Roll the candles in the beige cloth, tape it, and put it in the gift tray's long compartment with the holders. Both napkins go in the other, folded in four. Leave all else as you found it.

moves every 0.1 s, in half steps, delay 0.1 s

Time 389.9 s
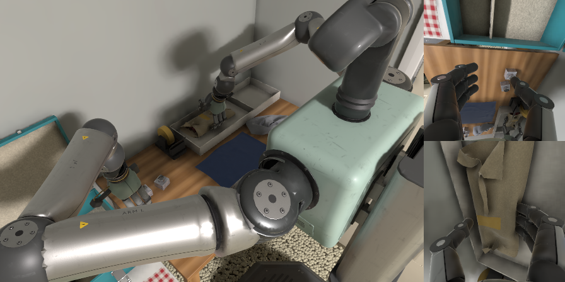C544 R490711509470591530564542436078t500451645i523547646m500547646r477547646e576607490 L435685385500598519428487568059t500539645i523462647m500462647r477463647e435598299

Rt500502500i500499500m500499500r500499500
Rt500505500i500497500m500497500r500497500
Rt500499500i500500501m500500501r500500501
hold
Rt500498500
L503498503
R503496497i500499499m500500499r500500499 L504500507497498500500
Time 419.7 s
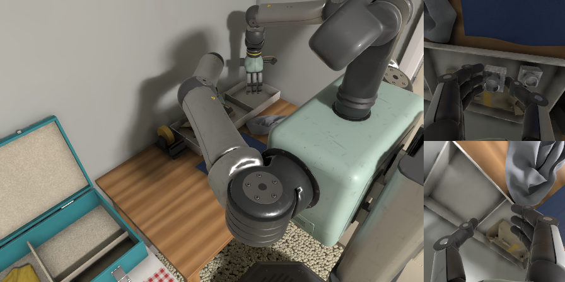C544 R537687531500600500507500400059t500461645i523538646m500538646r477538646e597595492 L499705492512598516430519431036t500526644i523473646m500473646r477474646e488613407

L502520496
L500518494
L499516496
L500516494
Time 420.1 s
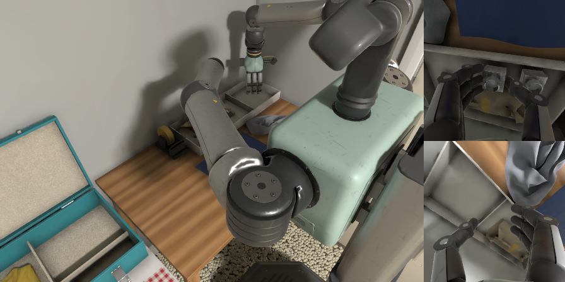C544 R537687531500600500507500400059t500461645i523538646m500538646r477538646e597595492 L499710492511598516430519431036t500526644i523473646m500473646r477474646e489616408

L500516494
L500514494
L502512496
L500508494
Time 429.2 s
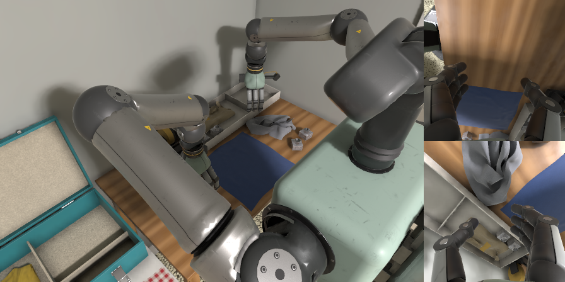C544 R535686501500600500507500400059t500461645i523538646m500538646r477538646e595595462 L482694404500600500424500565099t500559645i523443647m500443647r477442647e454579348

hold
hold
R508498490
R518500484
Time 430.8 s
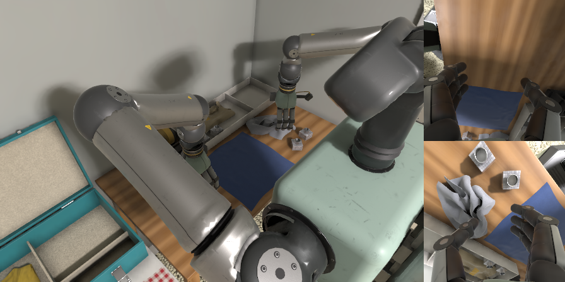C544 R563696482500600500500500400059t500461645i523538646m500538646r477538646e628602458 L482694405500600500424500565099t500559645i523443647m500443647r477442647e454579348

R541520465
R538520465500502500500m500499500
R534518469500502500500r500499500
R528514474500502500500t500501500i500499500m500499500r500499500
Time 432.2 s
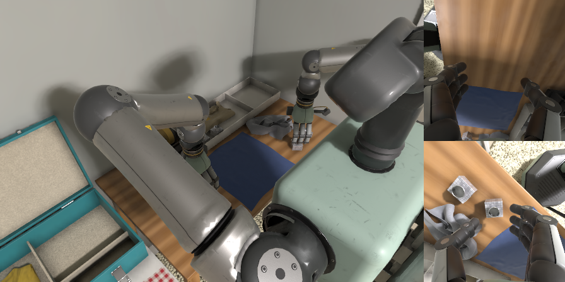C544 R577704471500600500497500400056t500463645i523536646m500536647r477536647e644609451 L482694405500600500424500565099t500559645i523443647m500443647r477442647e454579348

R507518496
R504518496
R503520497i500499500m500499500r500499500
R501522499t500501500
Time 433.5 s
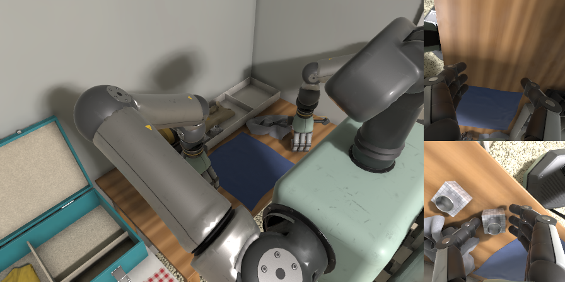C544 R579716470500600500497500400050t500465645i523534646m500533647r477533647e643612452 L482694405500600500424500565099t500559645i523443647m500443647r477442647e454579348

Rt500508499i500497500m500497500r500497500
Rt500502500
Rt500503500i500495500m500495500r500495500
Rt500503500i500498500m500498500r500498500
Rt500508498i500497499m500496499r500496499
Rt500501500i500498500m500498500r500498500
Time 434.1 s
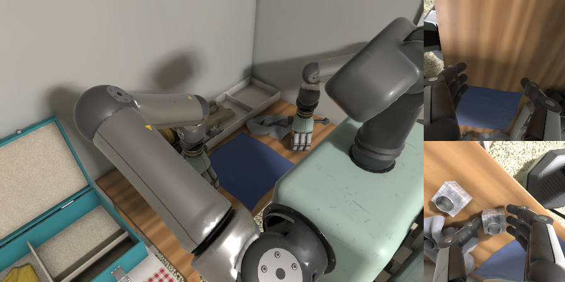C544 R579716470500600500497500400042t500470645i523530647m500530647r477530647e643612452 L482694405500600500424500565099t500559645i523443647m500443647r477442647e454579348

Ri500499500m500499500r500499500
Rt500503500i500498500m500498500r500498500
Rt500509498i500496499m500495499r500495499
Rt500513497i500494499m500493499r500494499
Rr500494499
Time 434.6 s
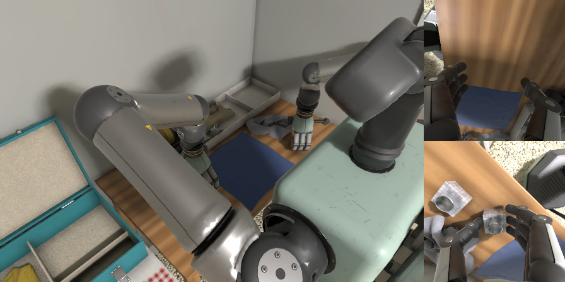C544 R579715470500600500497500400037t500473645i523527646m500528646r477528646e643612452 L482694405500600500424500565099t500559645i523443647m500443647r477442647e454579348

Rt500512496i500495499m500491498r500492498
hold
Rt500511497m500490498
Ri500497500
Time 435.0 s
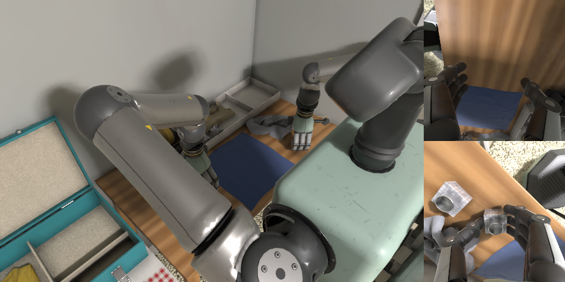C544 R579716470500600500497500400035t500475644i523524646m500528647r477527646e643612452 L482694405500600500424500565099t500559645i523443647m500443647r477442647e454579348

hold
hold
hold
R499492499
R499484499
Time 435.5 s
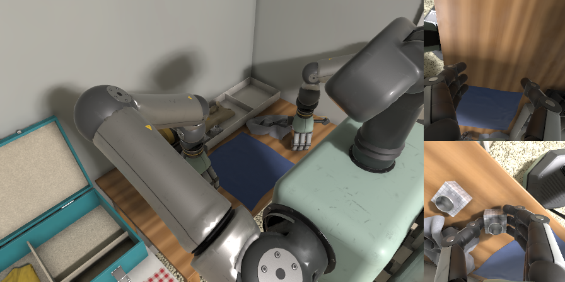C544 R579716470500600500497500400035t500475644i523524646m500528647r477527646e643612452 L482694405500600500424500565099t500559645i523443647m500443647r477442647e454579348

R499474499
R497468500500502500500
R497464500
R496464501501502499500
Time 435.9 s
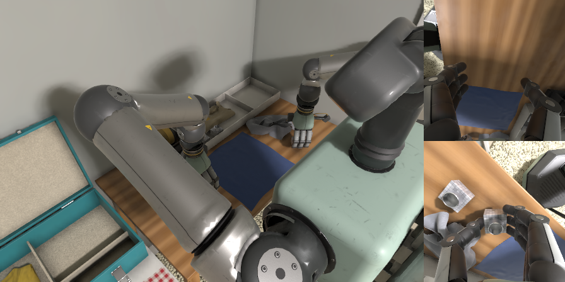C544 R579711471500600500497500400035t500475644i523524646m500528647r477527646e644611451 L482694405500600500424500565099t500559645i523443647m500443647r477442647e454579348

R493470501501504499500
R490476504500506500500
R483480511500508500500
R474480521500512500500
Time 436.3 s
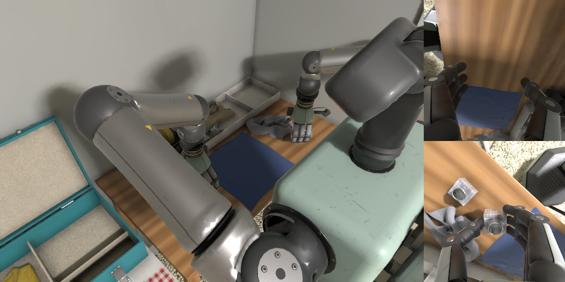C544 R578705472500600500494500400035t500475644i523524646m500528647r477527646e644610451 L482694405500600500424500565099t500559645i523443647m500443647r477442647e454579348

R463480528500518500500
R457482533500520500500
R451484539500522500500
R448484541501524499500
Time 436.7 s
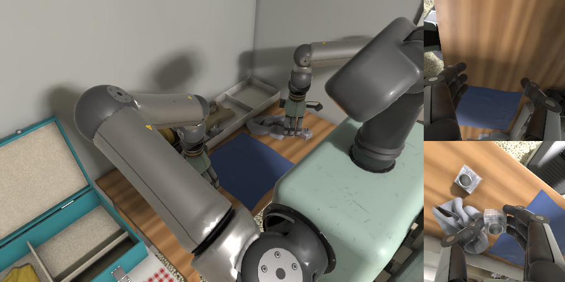C544 R571702477500600500484500401035t500475644i523524646m500528647r477527646e636607455 L482694405500600500424500565099t500559645i523443647m500443647r477442647e454579348

R444486543501524499500
R446488541500522500500e430486521
R450490540501522501500e431486517
R454492539501520501500
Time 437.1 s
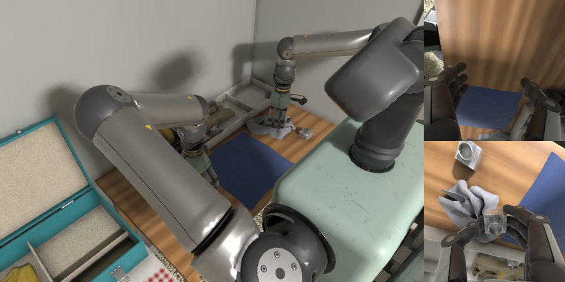C544 R560699486500600500467500406035t500475644i523524646m500528647r477527646e622604460 L482694405500600500424500565099t500559645i523443647m500443647r477442647e454579348

R454496536501518501500
R456498535503518500500
R453500537501518499500
R451502539500516500500
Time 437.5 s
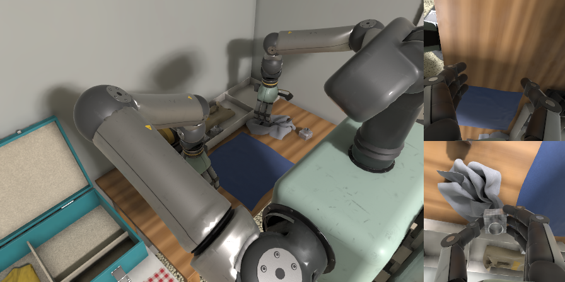C544 R549698495500600500453500412035t500475644i523524646m500528647r477527646e610603463 L482694405500600500424500565099t500559645i523443647m500443647r477442647e454579348

R450502540501516501500
R453502540503518500500
R453502537501518499500
R454502536501516499500
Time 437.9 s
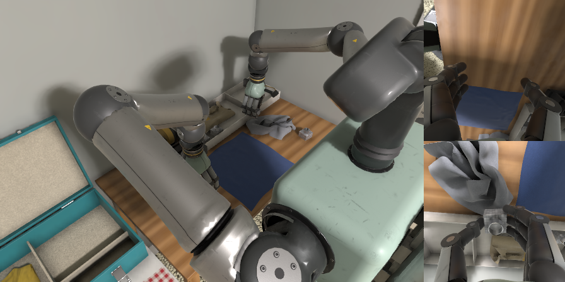C544 R538699504500600500442500419035t500475644i523524646m500528647r477527646e594605463 L482694405500600500424500565099t500559645i523443647m500443647r477442647e454579348

R459504532501512501500
R466502528501512501500
R474502521503510500500
R478498515503506500500
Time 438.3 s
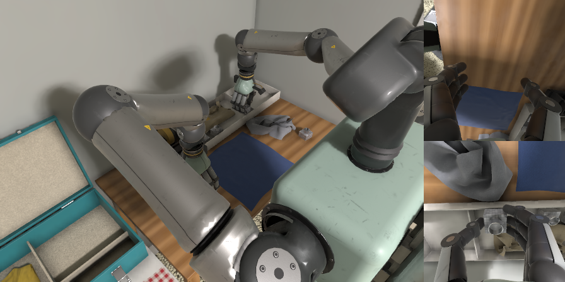C544 R528701513500600499432500427035t500475644i523524646m500528647r477527646e577609461 L482694405500600500424500565099t500559645i523443647m500443647r477442647e454579348

R487498506
R496496501500502500500
hold
hold
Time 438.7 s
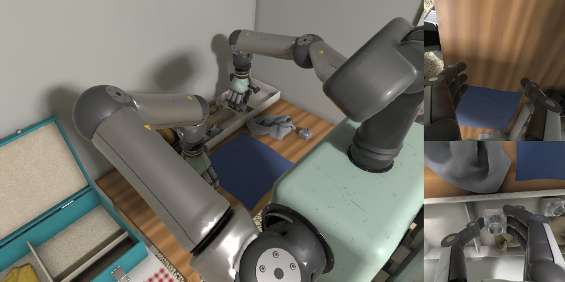C544 R525701516500600500430500429035t500475644i523524646m500528647r477527646e569611459 L482694405500600500424500565099t500559645i523443647m500443647r477442647e454579348

hold
hold
hold
R503498492
hold
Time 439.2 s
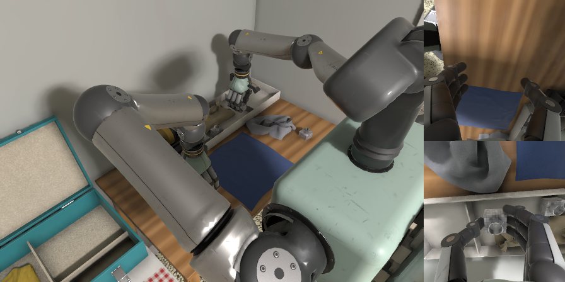C544 R525701516500600500430500429035t500475644i523524646m500528647r477527646e569611459 L482694405500600500424500565099t500559645i523443647m500443647r477442647e454579348

hold
R500496494
hold
hold
R502502496
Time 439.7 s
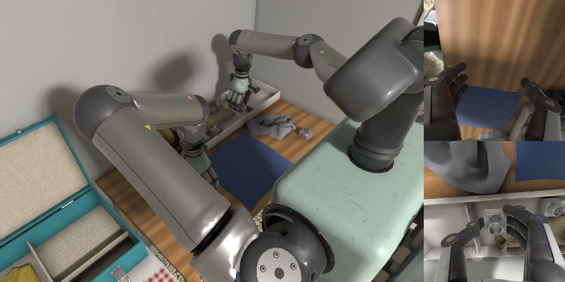C544 R525701516500600500430500429035t500475644i523524646m500528647r477527646e570611459 L482694405500600500424500565099t500559645i523443647m500443647r477442647e454579348

R503506497
R501514499
R501520499
R501522499
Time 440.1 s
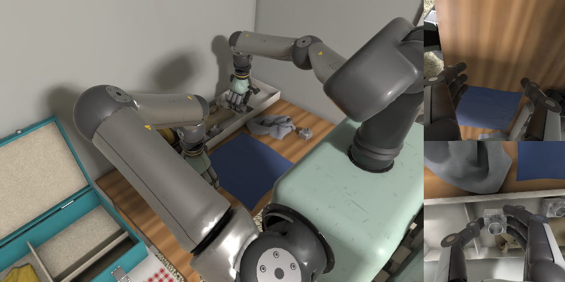C544 R525703516500600500430500429035t500475644i523524646m500528647r477527646e568613458 L482694405500600500424500565099t500559645i523443647m500443647r477442647e454579348

R501518499
R502518496
R503516494
R502516493
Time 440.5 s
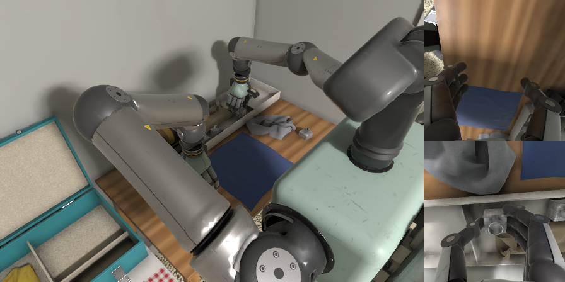C544 R525708517500600500430500429035t500475644i523524646m500528647r477527646e566617457 L482694405500600500424500565099t500559645i523443647m500443647r477442647e454579348

R502516493
R500514494
R503510494
R503508494
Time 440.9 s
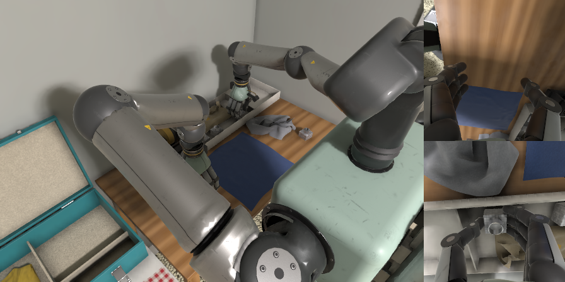C544 R525712517500600499429500429035t500475644i523524646m500528647r477527646e564619456 L482694405500600500424500565099t500559645i523443647m500443647r477442647e454579348

R503504494t500509497m500493498r500495499e494504497
R502500493t500503500i500499500m500498500r500498500e499500499
Rt500499500i500501500m500501500r500501500e496502498
hold
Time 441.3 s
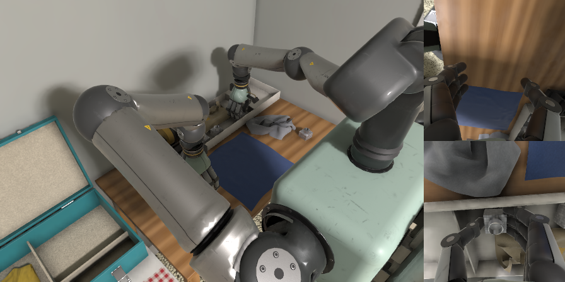C544 R525714517500600500430500429036t500475644i523524646m500528647r477527646e564620457 L482694405500600500424500565099t500559645i523443647m500443647r477442647e454579348

Rt500499500i500502500m500501500r500501500
Rm500501500r500501500
Rt500497500i500504500m500503500r500503500
Rt500493500i500507500m500505500r500506500
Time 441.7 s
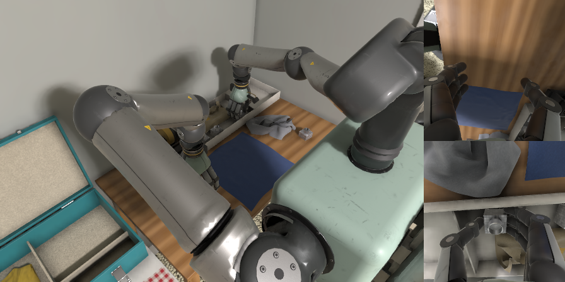C544 R525714517500600500430500429039t500473645i523525646m500530647r477528646e565620457 L482694405500600500424500565099t500559645i523443647m500443647r477442647e454579348

Rm500504500r500505500
Rm500502500r500502500
Rm500499500
Rm500499500
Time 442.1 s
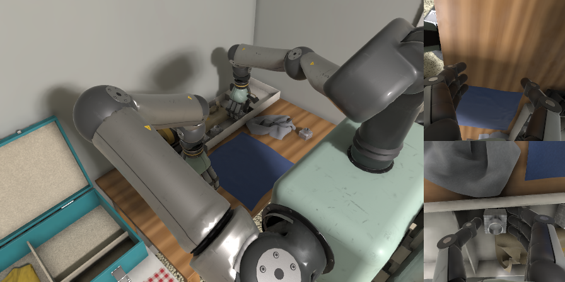C544 R525714517500600500430500429048t500468645i523531646m500533647r477533646e564620457 L482694405500600500424500565099t500559645i523443647m500443647r477442647e454579348

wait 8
R503490494
R503482494
R502470493
R502462493
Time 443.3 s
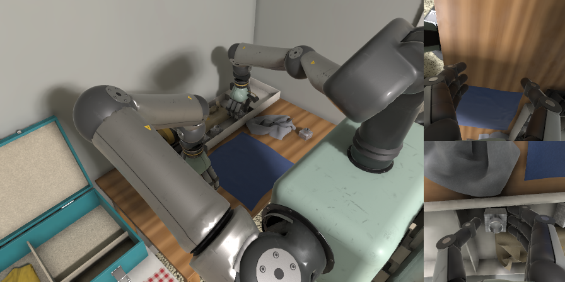C544 R525713517500600500430500429049t500466645i523532646m500533647r477533646e565619457 L482694405500600500424500565099t500559645i523443647m500443647r477442647e454579348

R503460494
R503462494
R503468492
R506474492
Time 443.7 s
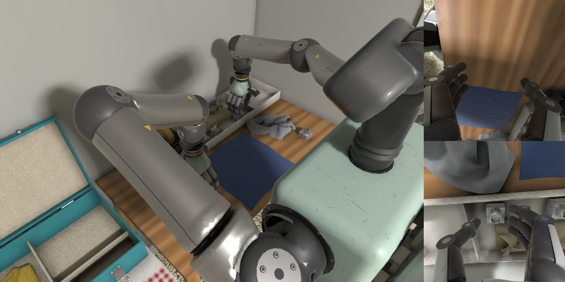C544 R525706517500600500430500429049t500466645i523532646m500533647r477533646e567613458 L482694405500600500424500565099t500559645i523443647m500443647r477442647e454579348

R520480487500502500500
R535482482500504500500
R548482475500504500500
R559482470500504500500
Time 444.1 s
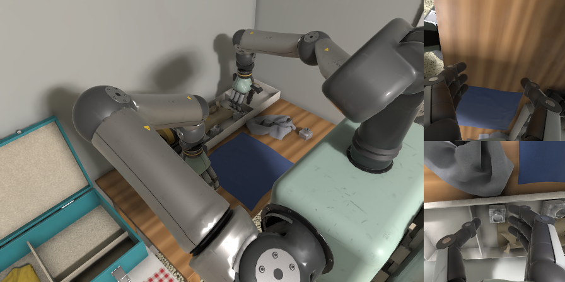C544 R529701515500600500429500430049t500466645i523532646m500533647r477533646e576609461 L482694405500600500424500565099t500559645i523443647m500443647r477442647e454579348

R567482466500504500500
R568486465500506500500e583480505
R570488464500506500500e578478499
R571490465500506500500
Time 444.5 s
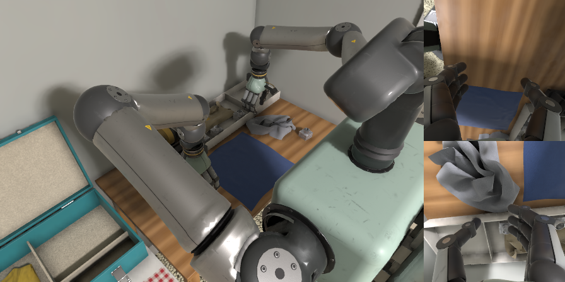C544 R543698509500600501426500433049t500466645i523532646m500533647r477533646e597604464 L482694405500600500424500565099t500559645i523443647m500443647r477442647e454579348

R570492466
R562494468497504500500i500501500
R558498469497504500500
R557502470500504500500t500499500
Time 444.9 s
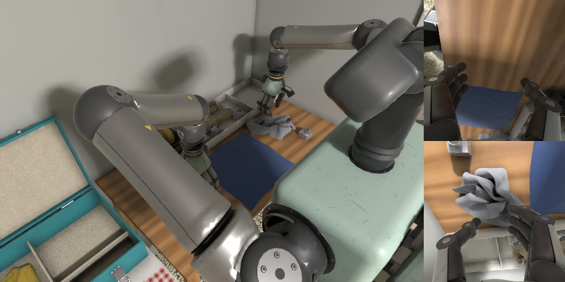C544 R558696502500600500424500435049t500466645i523532646m500533647r477533646e616603462 L482694405500600500424500565099t500559645i523443647m500443647r477442647e454579348

R557506467500504500500
R557508467499504499500
R561512466499504499500
R560514467500504500500t500499500i500501500m500501500r500501500
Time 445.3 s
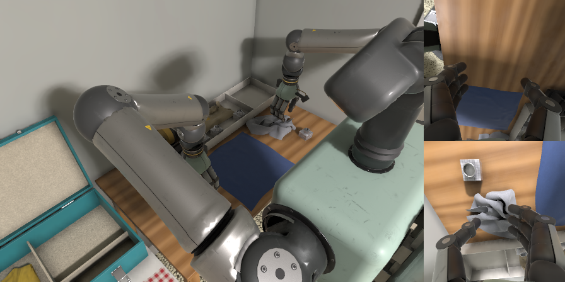C544 R570698496500600500422500438050t500466645i523533646m500533647r477533646e630606458 L482694405500600500424500565099t500559645i523443647m500443647r477442647e454579348

R558514466500504500500
R554514467500504500500t500499500
R549514471500504500500m500501500
R542514475
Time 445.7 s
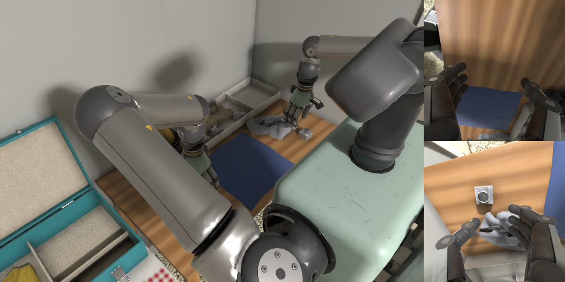C544 R583701490500600500420500440051t500465645i523533646m500533647r477533646e643610452 L482694405500600500424500565099t500559645i523443647m500443647r477442647e454579348

R532510479500502500500
R525508483t500499500i500501500m500501500r500501500
R515504489
R507500493
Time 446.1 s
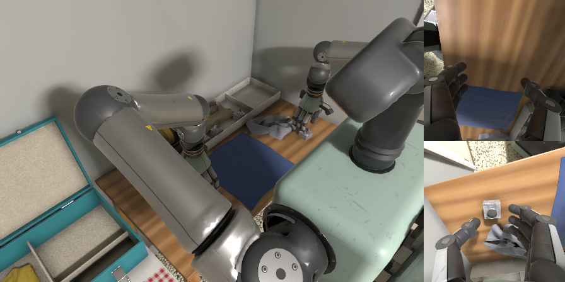C544 R590704486500600500419500441051t500465645i523533646m500534647r477533646e650612448 L482694405500600500424500565099t500559645i523443647m500443647r477442647e454579348

hold
hold
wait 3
R500498500
R499498501
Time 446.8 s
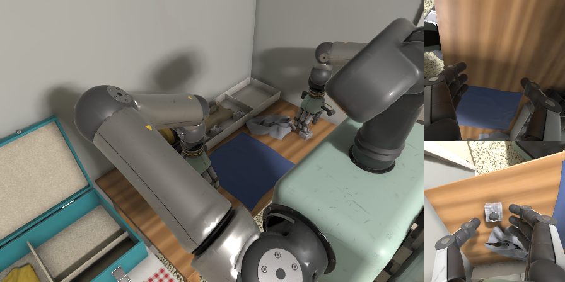C544 R591705485500600500419500442052t500464645i523534646m500534647r477534646e651613447 L482694405500600500424500565099t500559645i523443647m500443647r477442647e454579348

hold
hold
hold
R500502497
R500510497
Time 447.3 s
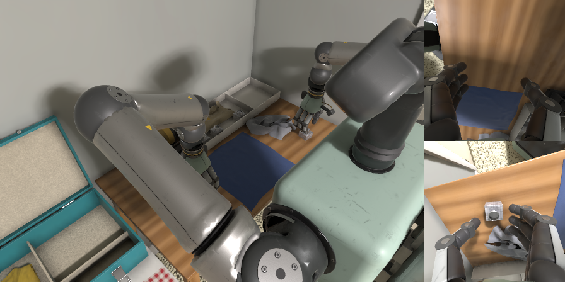C544 R591705486500600500419500442052t500464645i523534646m500534647r477534646e650613447 L482694405500600500424500565099t500559645i523443647m500443647r477442647e454579348

R500518500
R500524500
R500526500
R500528500
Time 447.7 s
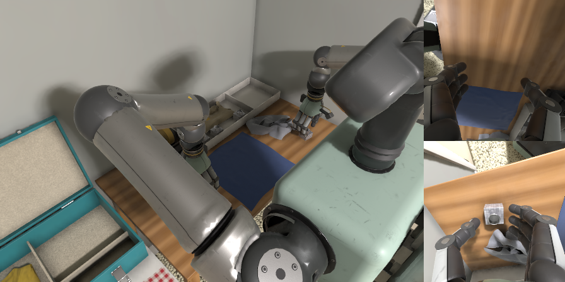C544 R591709486500600500419500441052t500464645i523534646m500534647r477534646e649613448 L482694405500600500424500565099t500559645i523443647m500443647r477442647e454579348

R500526500
R499520499t500502500i500499500m500498500r500499500e487494509 Le501500501
R500512497t500503500e490494507
R499502499t500507499i500497500m500496499r500497500
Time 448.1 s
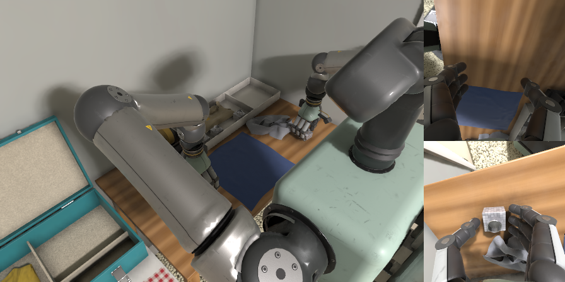C544 R591715486500600500419500441052t500464645i523534646m500534647r477534646e647613449 L482694405500600500424500565099t500559645i523443647m500443647r477442647e454579348

Rt500501500i500500501m500499500r500499500
Ri500499500
Rt500501500i500499500m500499500r500499500
Rt500501500i500499500m500499500r500500501
Rt500504500i500498500m500498500r500498500
Rt500501500i500499500m500499500r500499500
Rt500502500i500496500m500497500r500496500
Rt500502500i500495500m500496500r500495500
